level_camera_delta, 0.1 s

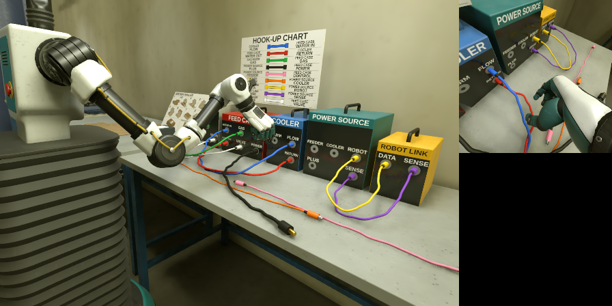R 126 214 943, 5 89 45, 87 18 -46, 21, tips 15 22 124, 15 72 125, 6 43 74, -10 41 66, -22 39 60. Base. Camera 377, 1 28 96, 100 -3 0

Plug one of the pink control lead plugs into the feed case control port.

R497497503500500500501t500500500i500500500m500500500r500500500l500500500 B499496491
